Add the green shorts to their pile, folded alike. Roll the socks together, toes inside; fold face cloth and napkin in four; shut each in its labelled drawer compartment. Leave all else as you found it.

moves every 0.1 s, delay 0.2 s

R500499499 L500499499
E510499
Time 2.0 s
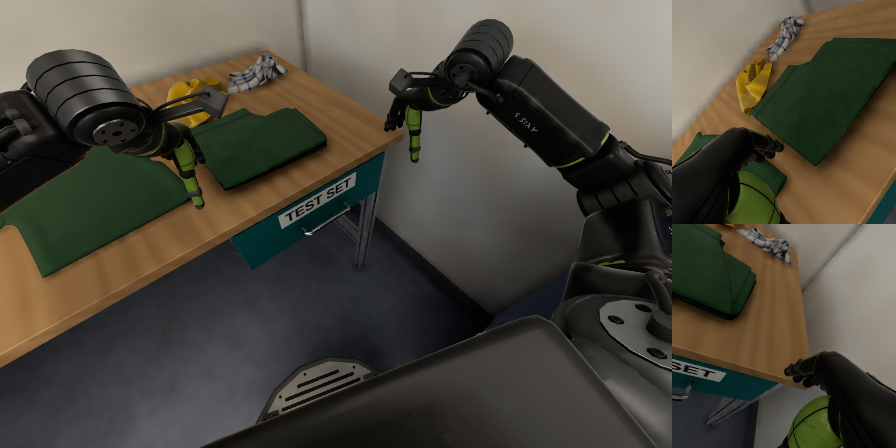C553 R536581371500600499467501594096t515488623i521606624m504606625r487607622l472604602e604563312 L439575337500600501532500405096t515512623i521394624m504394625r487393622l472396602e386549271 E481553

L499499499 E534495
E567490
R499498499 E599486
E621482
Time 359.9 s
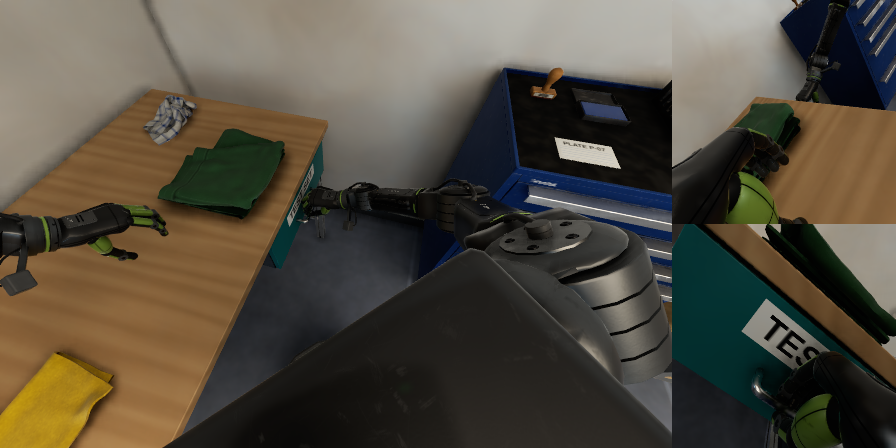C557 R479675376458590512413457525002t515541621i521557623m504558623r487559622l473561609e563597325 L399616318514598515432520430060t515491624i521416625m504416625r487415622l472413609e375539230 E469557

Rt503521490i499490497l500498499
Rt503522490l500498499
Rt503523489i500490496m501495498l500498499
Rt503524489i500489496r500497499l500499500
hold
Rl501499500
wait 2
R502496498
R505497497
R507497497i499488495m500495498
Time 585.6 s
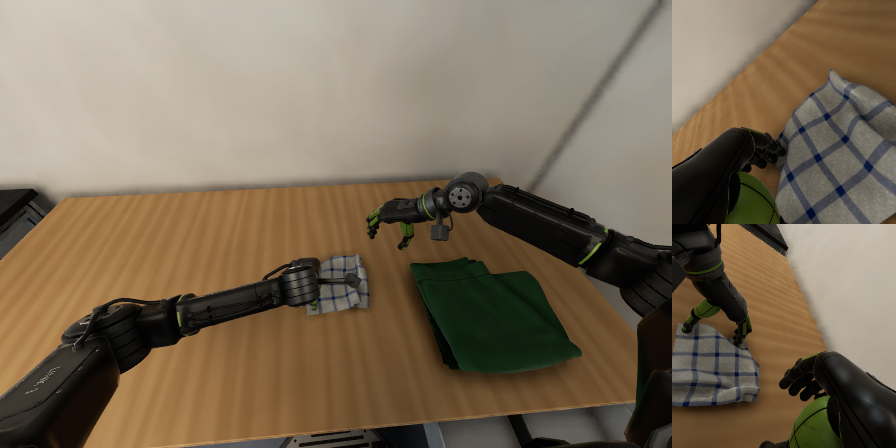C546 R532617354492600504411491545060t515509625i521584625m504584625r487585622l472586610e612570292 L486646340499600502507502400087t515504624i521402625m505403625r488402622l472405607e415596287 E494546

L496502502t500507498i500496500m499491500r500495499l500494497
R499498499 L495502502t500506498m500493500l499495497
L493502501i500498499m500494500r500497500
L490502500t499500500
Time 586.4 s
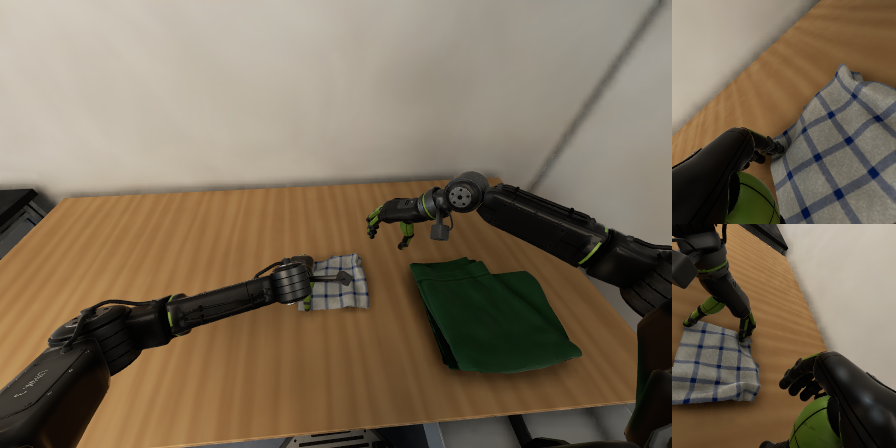C546 R532617354492600504411491545060t515509625i521584625m504584625r487585622l472586610e612570291 L482647342499600502507502400096t515514622i521397625m505389625r488394622l473399604e412595285 E494546

L484501497t500498501i501500500m499505501
L483501498m499505501
L483502498m499505501e487494495
L483502497i500499500m499505501
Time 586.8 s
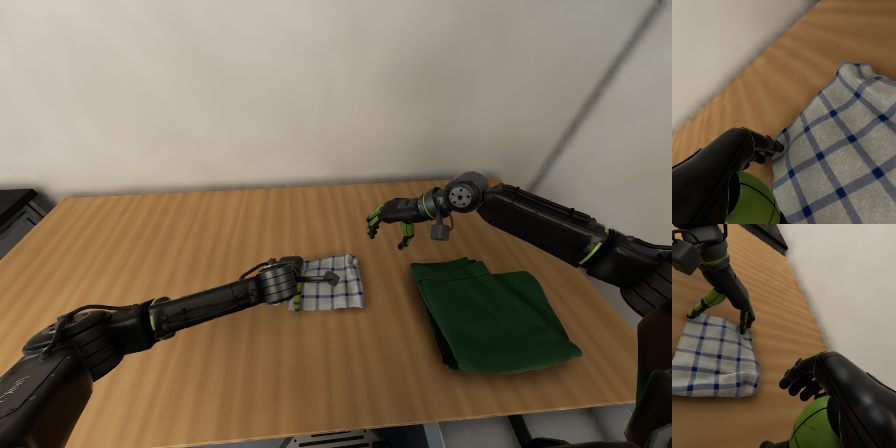C546 R532617354492600504411491545060t515509625i521584625m504584625r487585622l472586610e612570291 L475646341499600502507502400096t515512623i521395625m504391625r488394622l473399604e407594283 E494546

L483502497
L483502497m499504500
L484502497
L484502497
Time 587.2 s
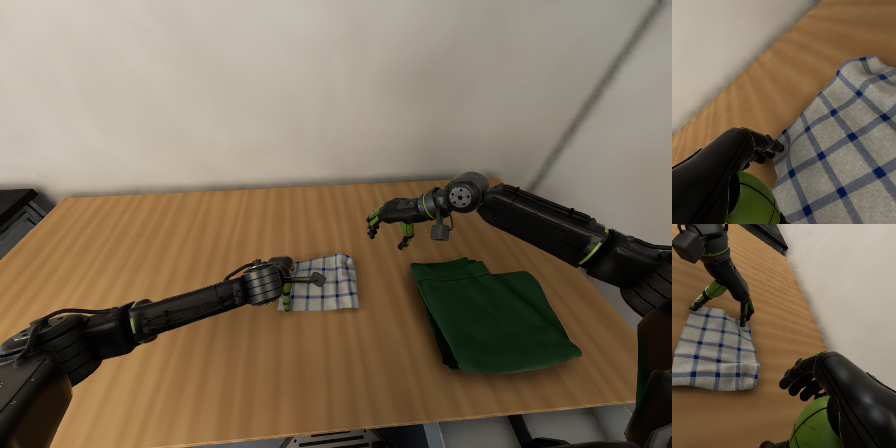C546 R532617354492600504411491545060t515509625i521584625m504584625r487585622l472586610e612570291 L468646341499600502507502400096t515511623i522395624m504394625r488394622l473399604e401592280 E494546

L483502497
L483502497m499502501
L484502497
L486502498m499501501
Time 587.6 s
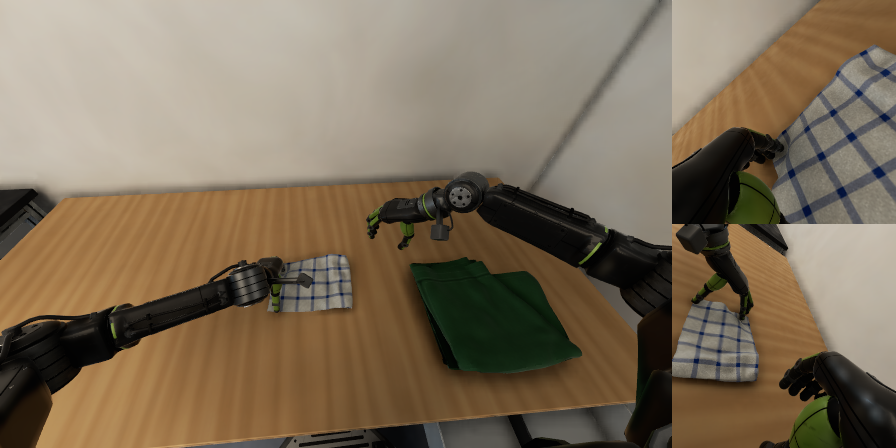C546 R532617354492600504411491545060t515509625i521584625m504584625r487585622l472586610e612570291 L461647340499600502507502400096t515511623i522395624m504395625r488394622l472399604e397591277 E494546

L488502498t499500500
L491502498m500501501
L493502498
hold
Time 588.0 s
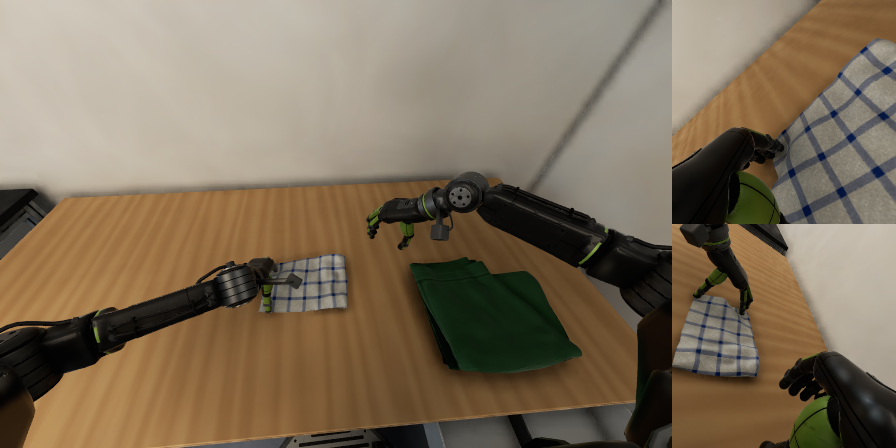C546 R532617354492600504411491545060t515509625i521584625m504584625r487585622l472586610e612570292 L457646340499600502507502400096t515512623i522395624m504395625r488394622l472399604e393589274 E494546

hold
L499502498
hold
L497502498m499501501
L493502498
L488502497
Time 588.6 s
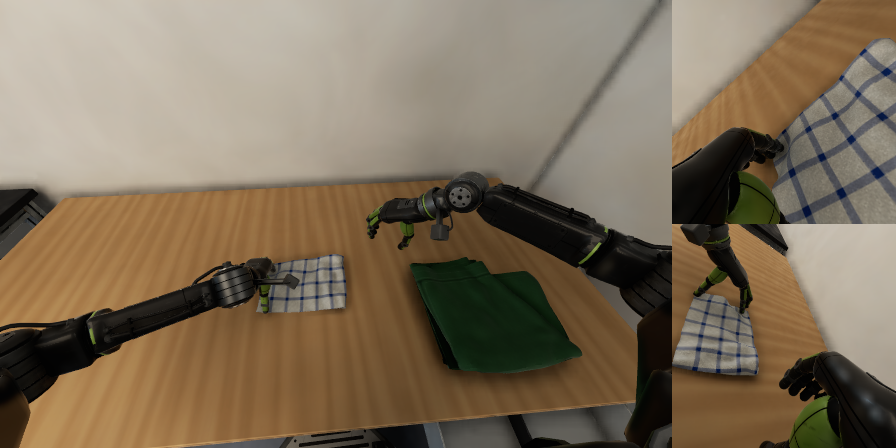C546 R532617354492600504411491545060t515509625i521584625m504584625r487585622l472586610e612570292 L456646340499600502507502400096t515512623i522395624m504394625r488394622l472399604e392589273 E494546

L484502497e489492494
L481502497
L480502497m499503501
L480502498
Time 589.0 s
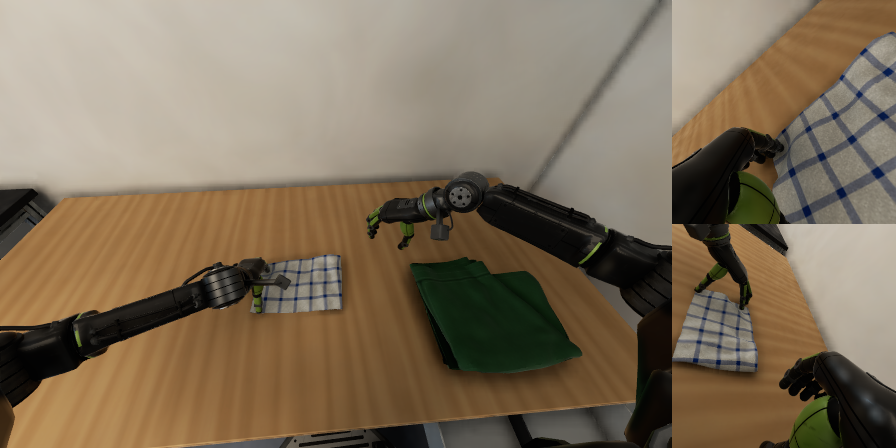C546 R532617354492600504411491545060t515509625i521584625m504584625r487585622l472586610e612570292 L450646339499600502507502400096t515512623i522395624m504393625r488394622l472399604e389587271 E494546

L480502498
L480502497
L480502497
L480502497m498503500
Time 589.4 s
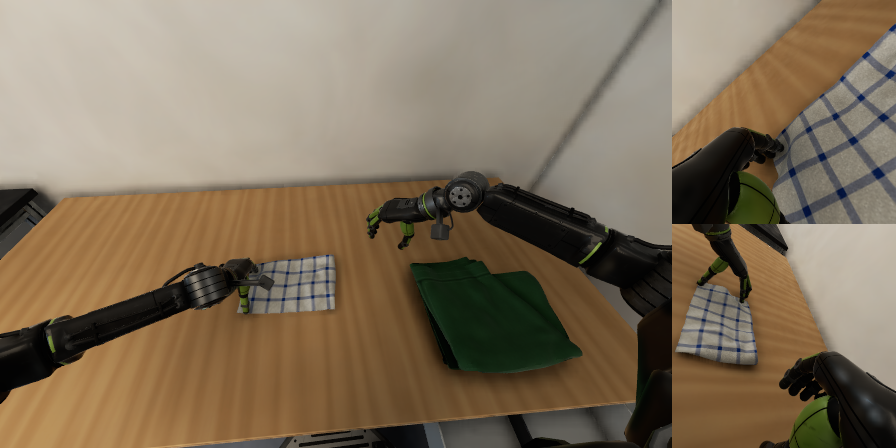C546 R532617354492600504411491545060t515509625i521584625m504584625r487585622l472586610e612570292 L443646339499600502507503400096t515512623i522395624m504394626r488394622l472399604e385584267 E494546

L480502497
L480502497
L480502497t501500500
L480502498
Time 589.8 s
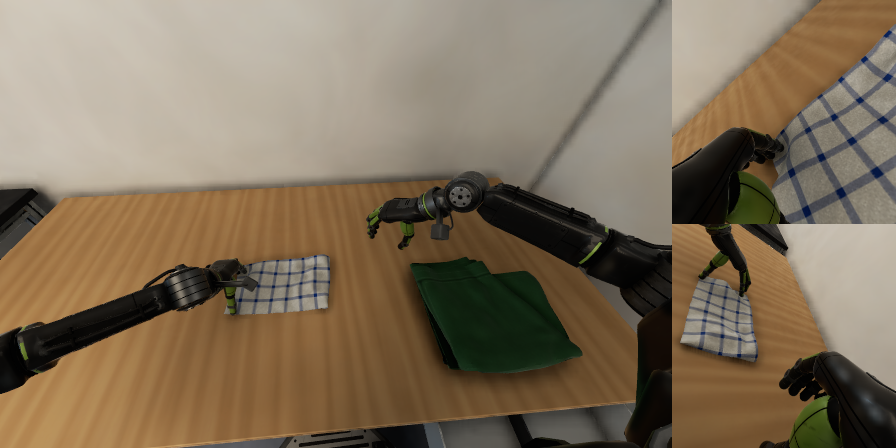C546 R532617355492600504411491545060t515509625i521584625m504584625r487585622l472586610e612570292 L436646339499600502507503400096t515512623i522395624m503395625r488394622l472399604e381581263 E494546

L481502498m500501501
L481502497
L480502497t499500500
L480502497
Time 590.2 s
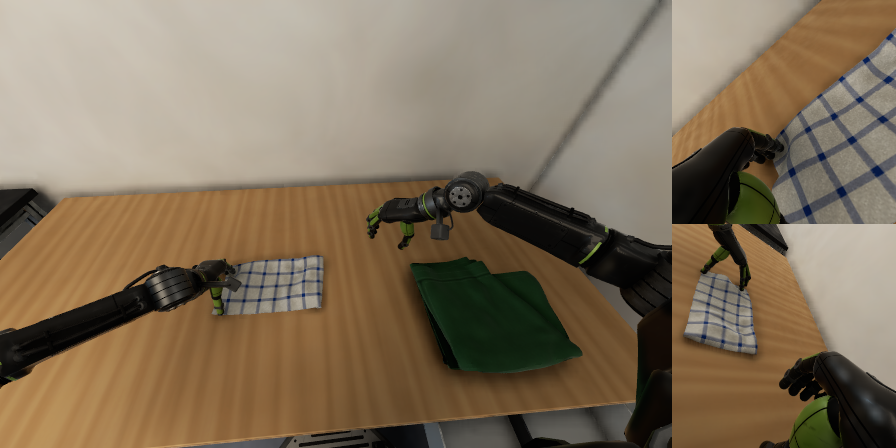C546 R532617355492600504411491545060t515509625i521584625m504584625r487585622l472586610e612570292 L427646338499600502507502400096t516512623i522395624m503395625r488394622l472399604e377578259 E494546

L480502497
L481502497
L480502497
L482502497e496491496
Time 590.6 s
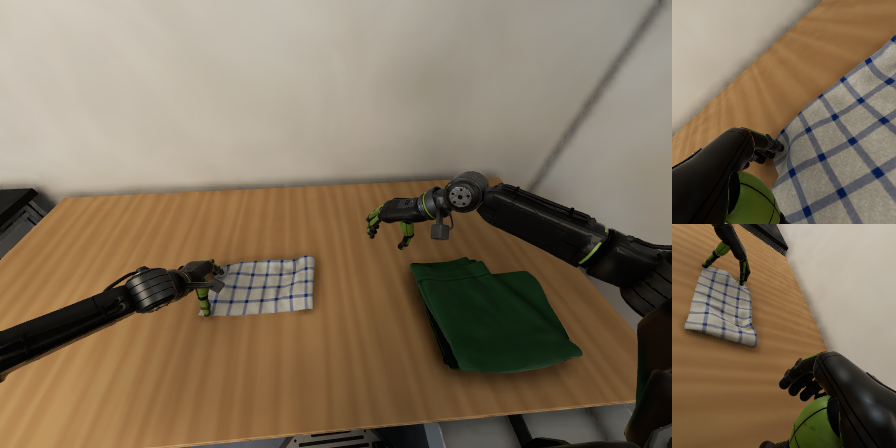C546 R532617355492600504411491545060t515509625i521584625m504584625r487585622l472586610e613570292 L418646338499600503507503400096t515512623i522395624m504394625r488394622l472399604e375575255 E494546

L483502497t500499500
L486502498
L490502498m500501500
L493502498
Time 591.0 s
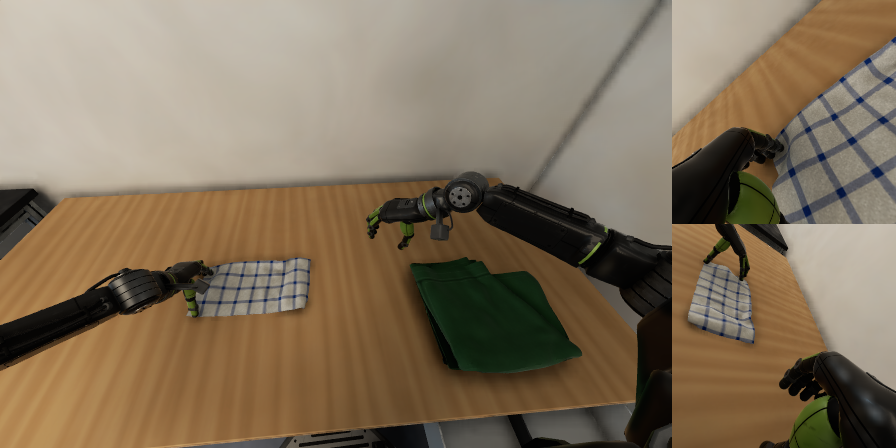C546 R532617355492600504411491545060t515509625i521584625m504584625r487585622l472586610e613570292 L412646337499600503507503400096t515512623i522395624m504394625r488394622l472399604e373572252 E494546

Lt499500500
hold
Lm499502501
hold
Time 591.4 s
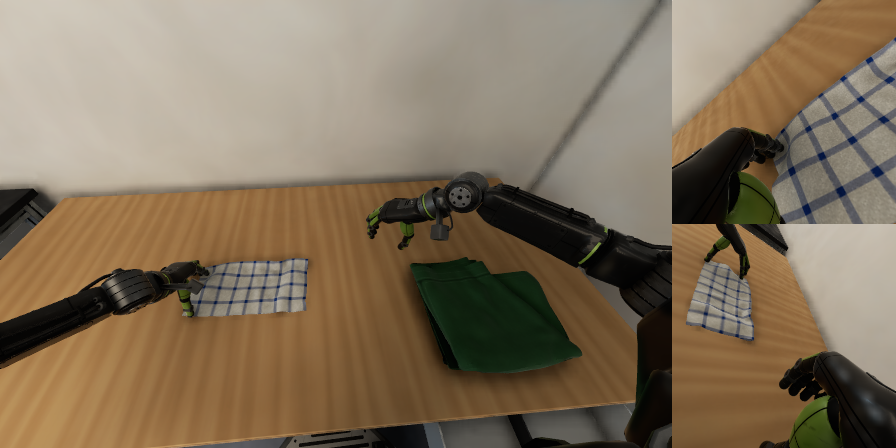C546 R532617355492600504411491545060t515509625i521584625m504584625r487585622l472586610e613570292 L409646337499600502507503400096t515511623i522395624m504394625r488394622l472399604e372571251 E494546

hold
Lt500499500
hold
Lt500498500
Lt501498500
Lt501497500m498502501
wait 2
Lt500501501
Lt500503501
Lt500503500
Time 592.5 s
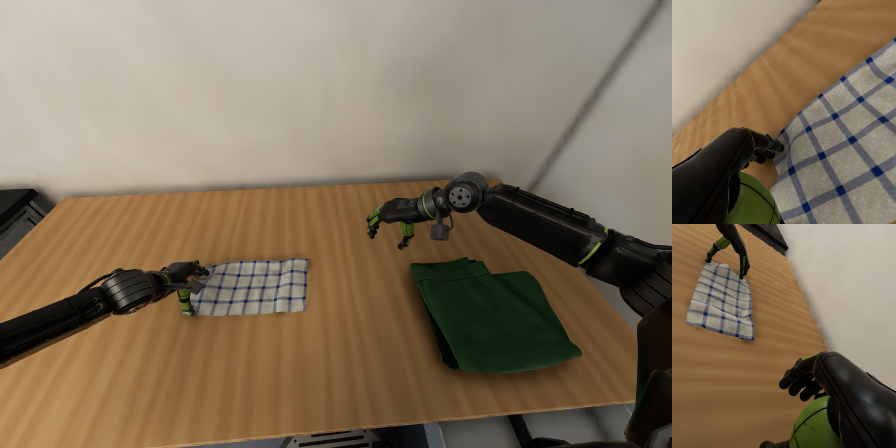C546 R532617355492600504411491545060t515509625i521584625m504584625r487585622l472586610e613570292 L409646337499600503507503400096t516508623i522395624m503394625r488394622l472398604e372571251 E494546

Lt500502499
Lm500502500
hold
hold
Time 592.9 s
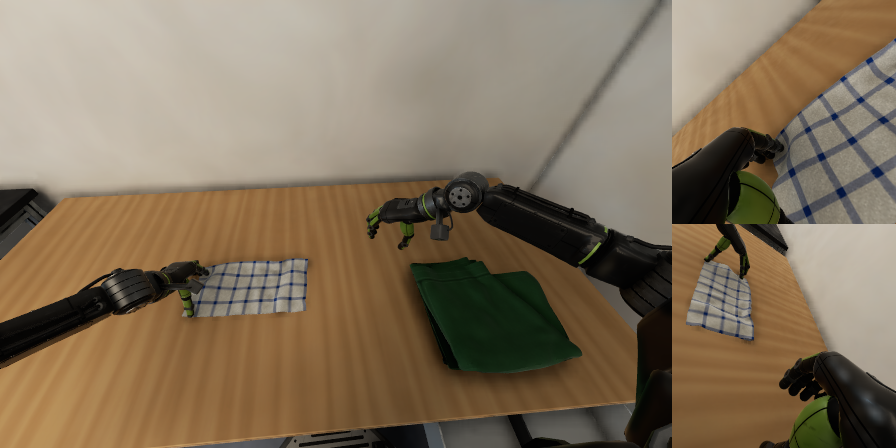C546 R532617355492600504411491545060t515509625i521584625m504584625r487585622l472586610e613570292 L409646337499600503507503400096t515512623i522395624m503394625r488394622l472398604e372571251 E494546

Lm500502501
L500500498498500499500t500499501i500501500m500504501r500501500l500499499
L500496498499501499500t499498501
L500489498500503500500t500495502i499504502m500502501r500508500l500503502
L501479498500505500500t500498501i500502501m500502500r500503500l499499500
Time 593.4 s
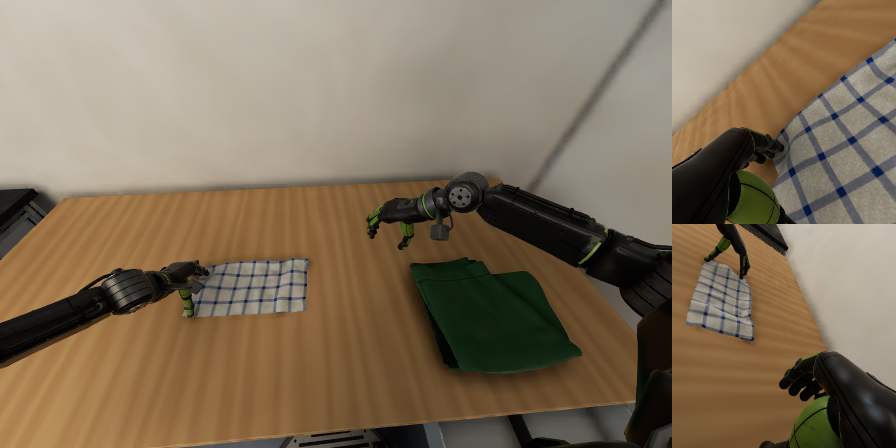C546 R532617355492600504411491545060t515509625i521584625m504584625r487585622l472586610e613570292 L409646337500600502507502400096t515511623i522395624m504394625r488394622l472398604e372571251 E494546

L502477497500508500500t500497501i500505501m500501500r500507500l500503501
L502483497501511500500t500489503i500509502m500504500l500503501
L501489497501514499500t500496500i500504500m500504500r500503500l500501501
L501491496501515499500i500501499
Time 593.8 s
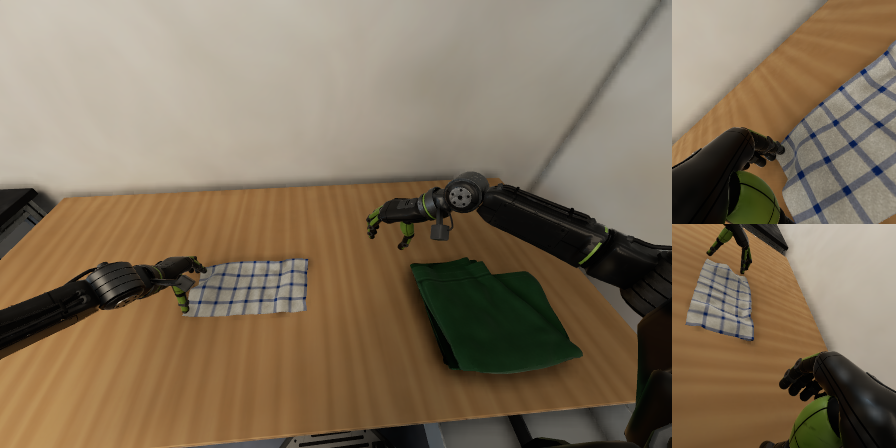C546 R532617354492600504411491545060t515509625i521584625m504584625r487585622l472586610e613570291 L410640336500600502499502400095t515508624i521399626m504398626r488400622l472401605e371567248 E494546

L501491495502515499500i500500499m500504500r500502500l499498499
L501490494502515499500m500504500
L501490493501515499500t500499499i500504500m500504500r500504500l500501501
L501489493501515499500t500497500m500504500l500502501
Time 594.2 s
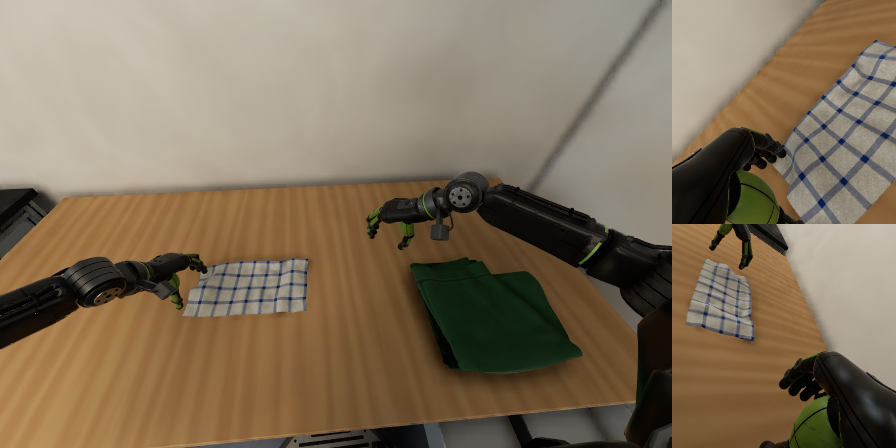C546 R532617354492600504411491545060t515509625i521584625m504584625r487585622l472586610e613570291 L410635335501600504477504403085t515502625i521404626m504402626r488403622l472403606e369563246 E494546

L501489493501514500500t500496500i500504500m500504500r500504500l500501501
L502489492502515500500t500496500i500503500m500504500l500504502
L503490492502515499500t500496500i500504500m500504500r500504500l500504501
L502490493501513499500t500496500l500503501
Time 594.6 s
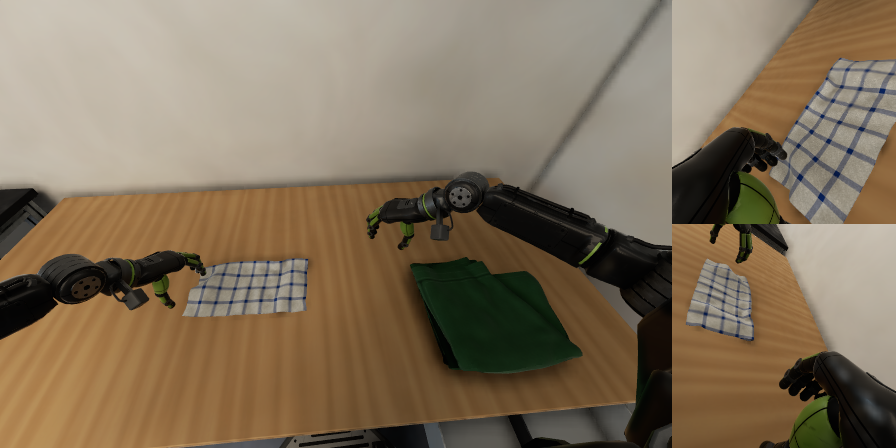C546 R532617354492600504411491545060t515509625i521584625m504584625r487585622l472586610e613570292 L410631332503600505456506410078t515501625i521408626m504407626r488407622l472406607e368560243 E494546

L502491493501510499500t500496500i500503500m500503500r500503500l500502501
L501493495501507500500t500496500
L501496496500505500500t500487500i500507500m500504499
Lt500497500i500501500m500501500
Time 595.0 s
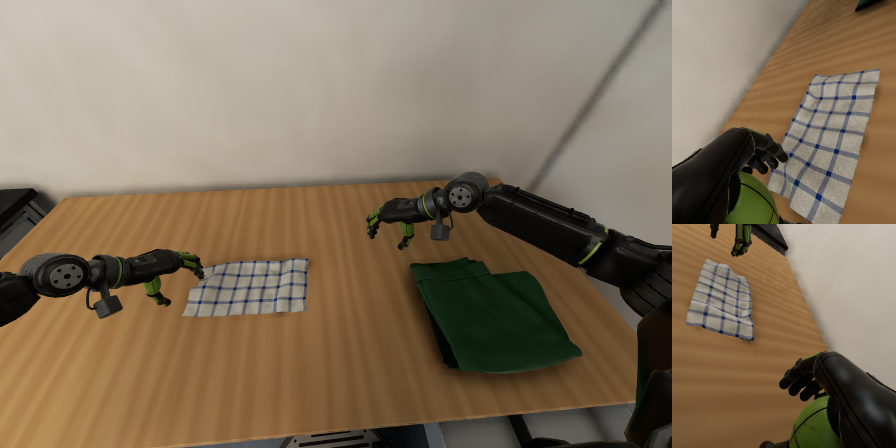C546 R532617354492600504411491545060t515509625i521584625m504584625r487585622l472586610e613570292 L411627329505600507440509421069t515496625i521412626m504411626r488411622l472409608e368558240 E494546

Lt500502500i500499500
hold
Li500498500m500499500
hold
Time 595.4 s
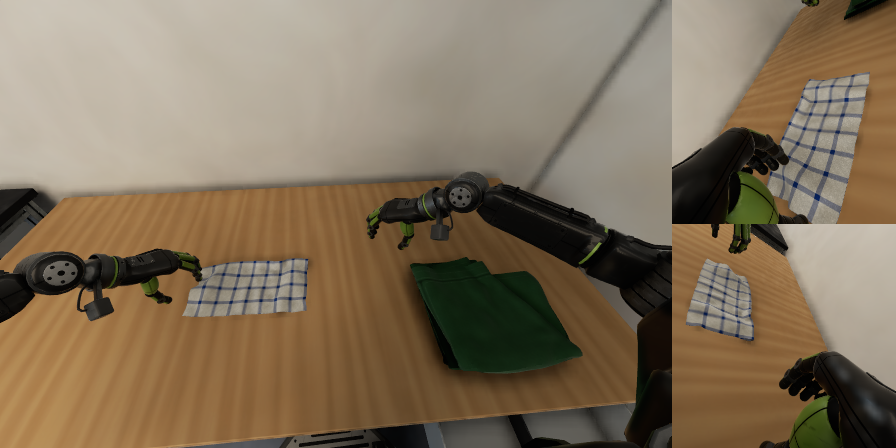C546 R532617354492600504411491545060t515509625i521584625m504584625r487585622l472586610e613570292 L411626329506600507436509424061t515490625i521415626m504413626r488412622l472410609e368558240 E494546

L502499499 B500501500
L503499499 B500502500
L504499500 B500504500
L505499500 B500505500
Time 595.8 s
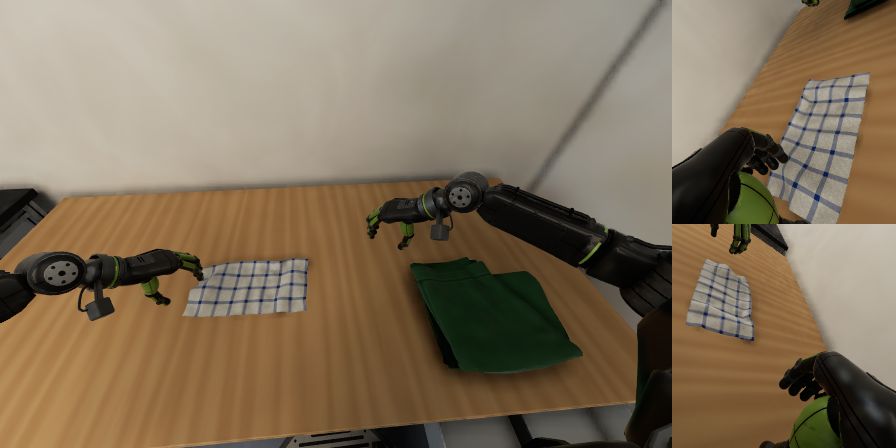C546 R532617354492600504411491545060t515509625i521584625m504584625r487585622l472586610e613570292 L412626329506600507436509424066t515493625i521413626m504412626r488412622l472410609e368558240 E494546

L506499500 B500506500
L507499500 B500508500
L508499500 B500509499
L509499499 B500509499
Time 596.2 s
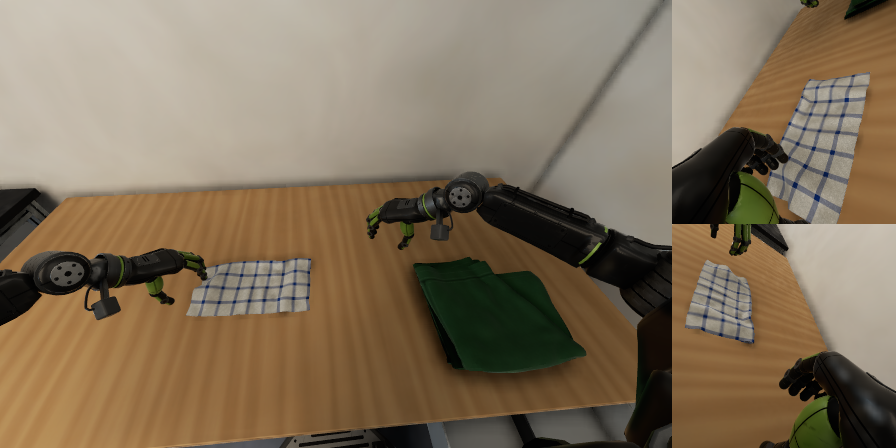C546 R532617354492600504411491545060t515509625i521584625m504584625r487585622l472586610e613570292 L414627329506600507436509423066t515493625i521413626m504412626r488412622l472410609e368559241 E494546

L511499500 B499510499
L512499500 B499512500
L513499500 B500513500
L512499500 B500513499
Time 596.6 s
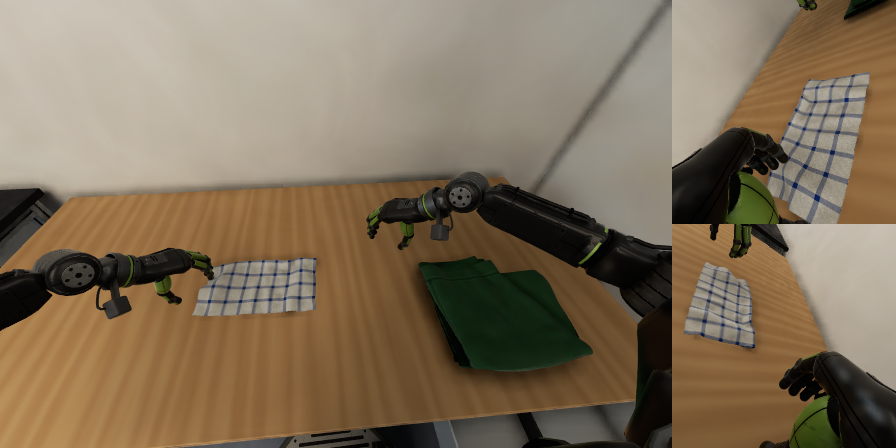C546 R532617354492600504411491545060t515509625i521584625m504584625r487585622l472586610e613570292 L418627329506600507436509424066t515493625i521413626m504412626r488412622l472410609e369559243 E494546

L513499501 B500514499
L515499501 B500515499
L515499500 B500515499
L515499500e502501509 B499516500
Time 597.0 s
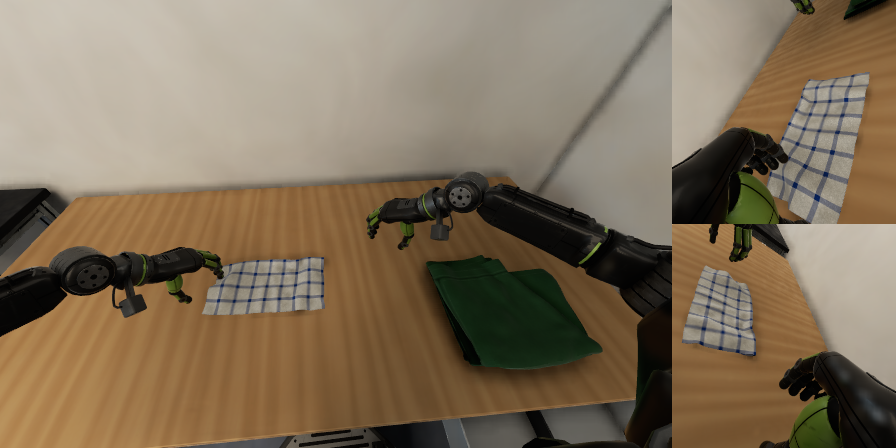C546 R532617354492600504411491545060t515509625i521584625m504584625r487585622l472586610e613570291 L423627330506600507436509423066t515493625i521413626m504412626r488412622l472410609e369561245 E494546

L516498500e502500510 B499516500
L516498501 B500516499
L516499501500499500500 B500516499
L516499501 B500517499
